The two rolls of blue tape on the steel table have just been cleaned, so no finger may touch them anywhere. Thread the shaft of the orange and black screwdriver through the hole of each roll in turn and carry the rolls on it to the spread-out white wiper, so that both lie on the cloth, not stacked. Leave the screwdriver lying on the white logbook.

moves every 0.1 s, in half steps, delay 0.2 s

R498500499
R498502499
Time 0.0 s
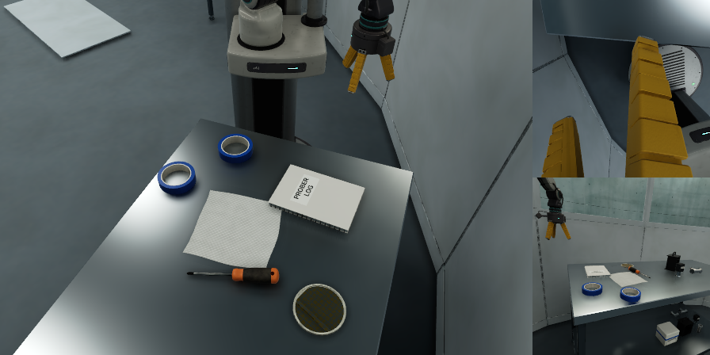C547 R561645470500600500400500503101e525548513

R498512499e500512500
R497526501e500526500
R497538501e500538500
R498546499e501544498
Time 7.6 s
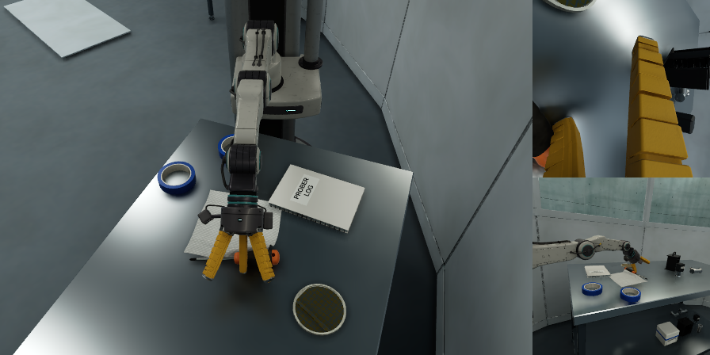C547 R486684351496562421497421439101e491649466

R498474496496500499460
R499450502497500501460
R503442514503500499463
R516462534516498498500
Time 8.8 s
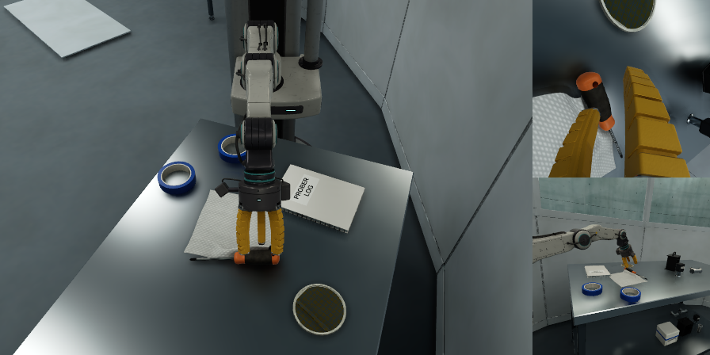C547 R497682368501584446498446416056e495637468

R499498502500500500500
R497498501
R484498499496500502500
R467496500491502503500
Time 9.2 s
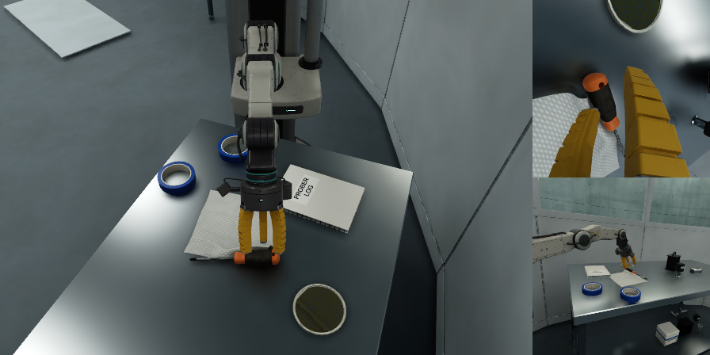C547 R497682369501585447498447415056e496638468

R446494503485502505500
R430494502480502506500
R418494501476504508500
R418496501475504510500
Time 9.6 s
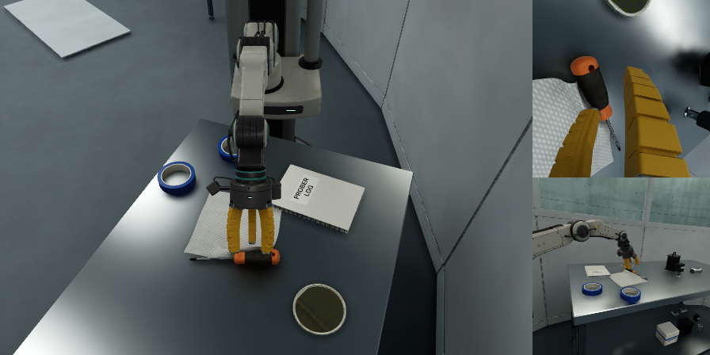C547 R489682369498580440499440420056e493628471

R436508496477502509500
R462526489480502506500
R483534486486502503500
R492530487492500502500
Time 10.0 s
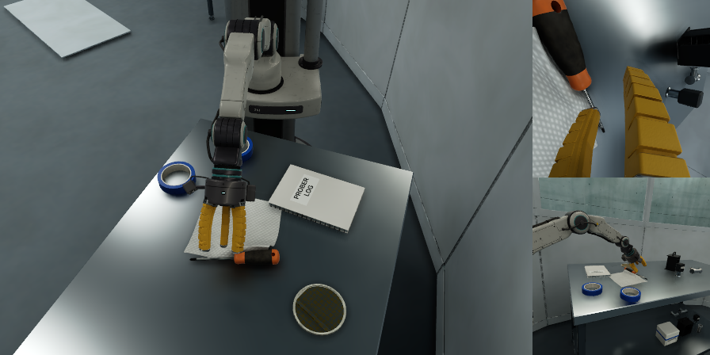C547 R475682368492568427501427432056e487619475

R497516486497500501500
R498508484
R499502480
R500502478
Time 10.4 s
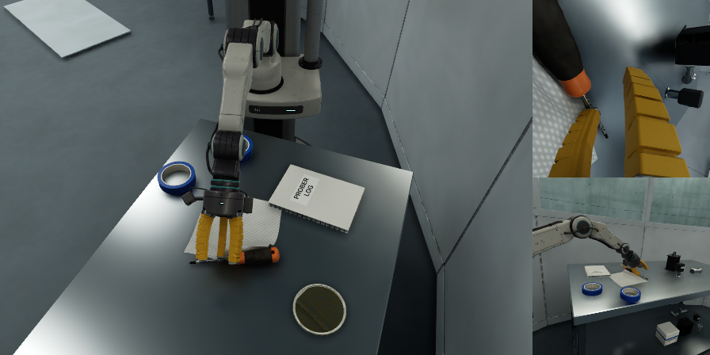C547 R473687365491564424501424435056e486624473

R499494480
R499484487
R498474492
R499464497
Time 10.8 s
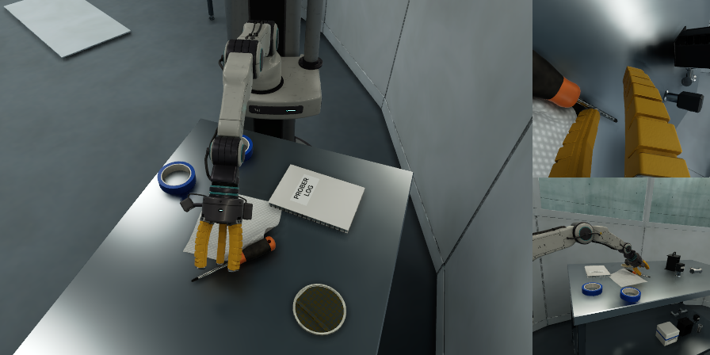C547 R473687360491565424501424435056e486630471

R499472502
R499484502
hold
hold
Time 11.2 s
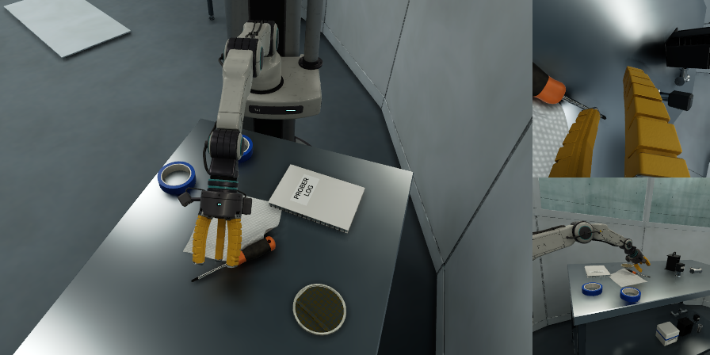C547 R473681360491565424501424435056e486629471

hold
hold
hold
hold
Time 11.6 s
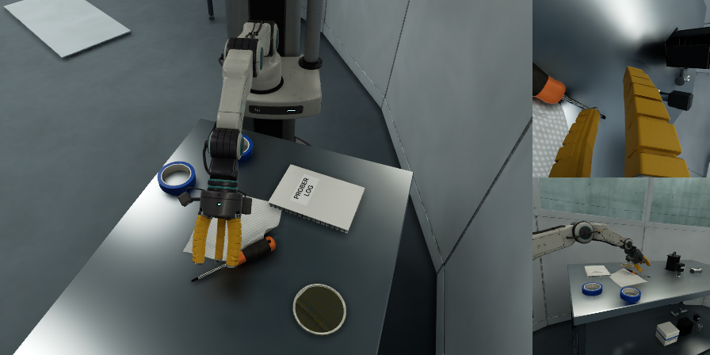C547 R473681360491565424501424435056e486629471

hold
hold
hold
hold
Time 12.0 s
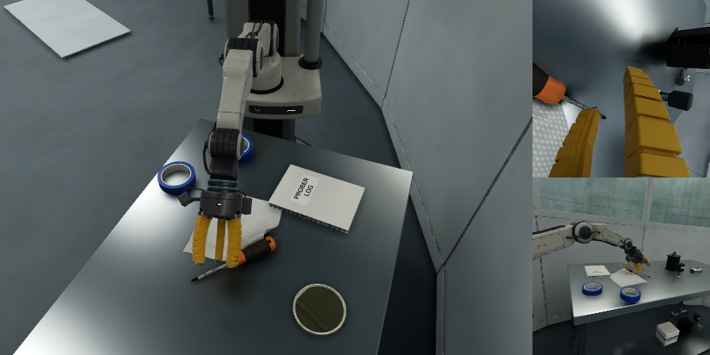C547 R473681360491565424501424435056e486629471

hold
hold
R502498504498500499500
R517494511492500497500
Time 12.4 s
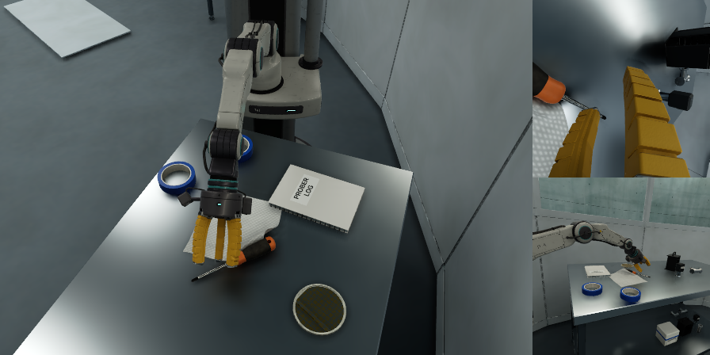C547 R473681360491565424501424435056e486629471

R533488519487500494500
R546486528484500492500
R550492533484500492500
R540506533487498494500
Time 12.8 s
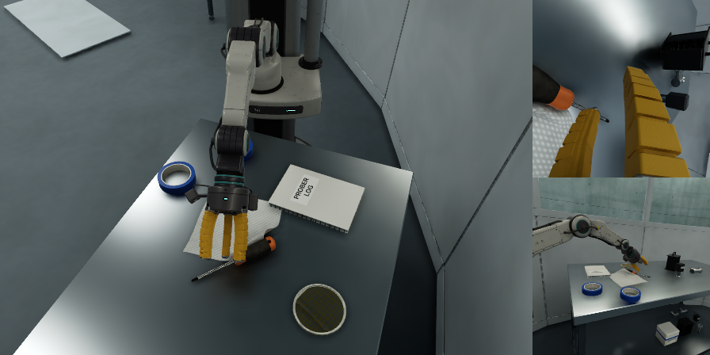C547 R478680363493560420499420440056e487623473

R526518529492498497500
R515524524497498501500
R506524520
R501524510
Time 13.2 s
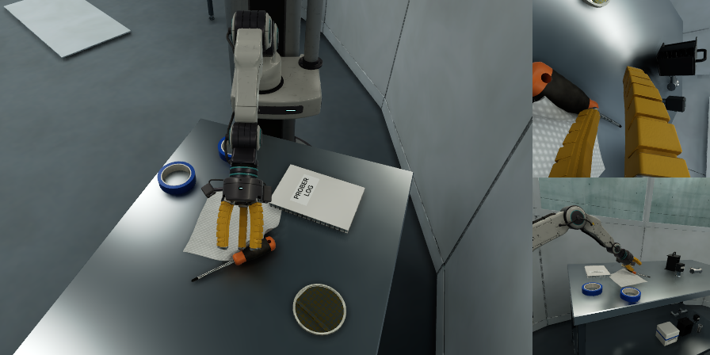C547 R485682369496553415497415447056e491615477

R499516494
R498514482
R496506473
R494500472
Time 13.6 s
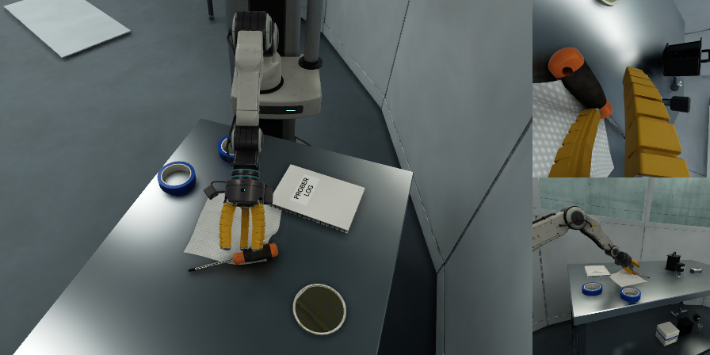C547 R486686370496553415497415447056e491615477

R493498474
R494500484
hold
hold
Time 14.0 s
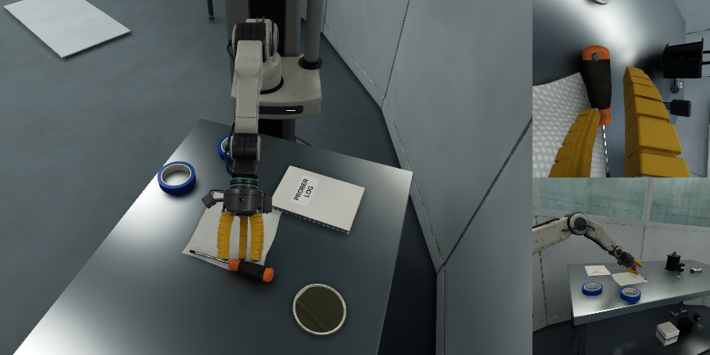C547 R485686364496553416497415447056e491621474

hold
hold
R499484502
R503472502
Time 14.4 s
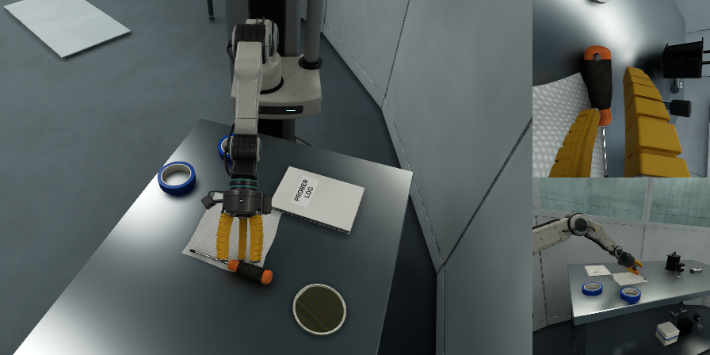C547 R485686364495553416497415447056e491621474

R520470499500496500500
R539480495500494500500
R550488490500492500500
R554494487500492500500
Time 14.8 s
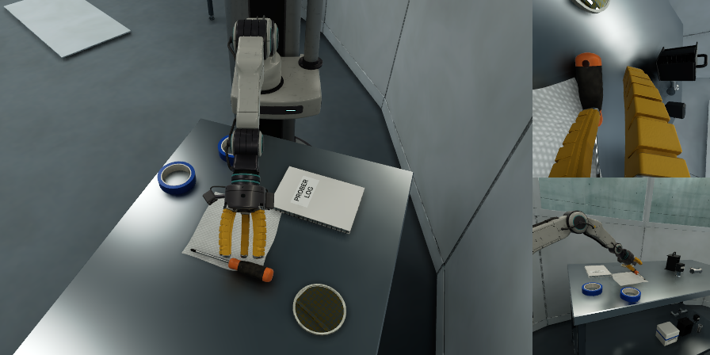C547 R488682364497553415498415447056e491619475

R547496490500492500500
R536496492
R519496496498498499500
hold
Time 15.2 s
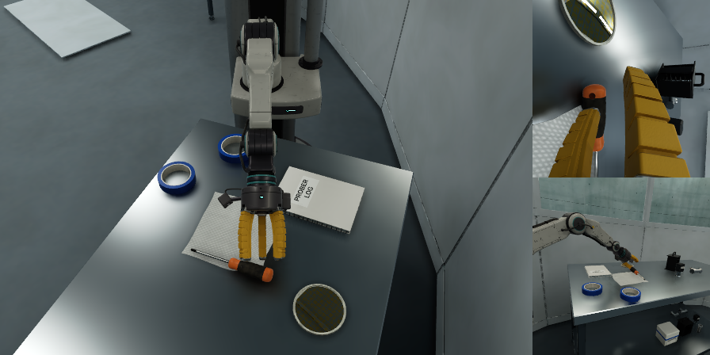C547 R498680361501554416501416446056e496621474

hold
hold
R499510497
R500522493
R499524487
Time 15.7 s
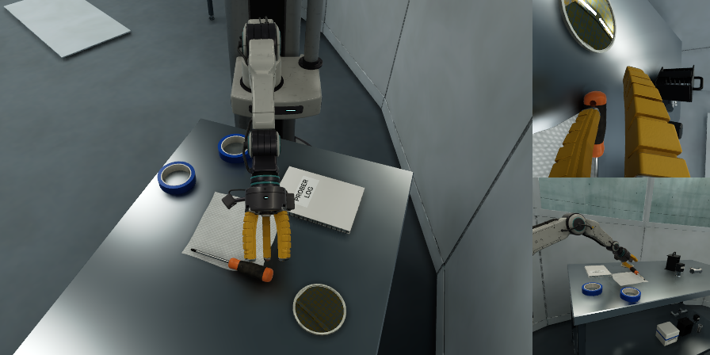C547 R500680361502553415501415447056e497621474

R496514481
R491508477
R486502477500502500500
R482500476500502500500
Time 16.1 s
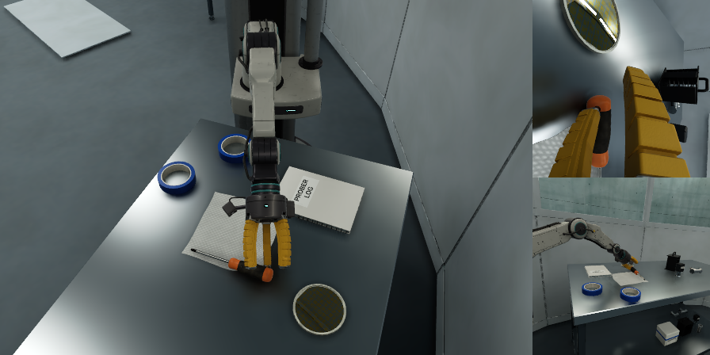C547 R500685358502553415501415447056e497627471

R479500477500502500500
R477500480500504500500
R476498482
R477498485
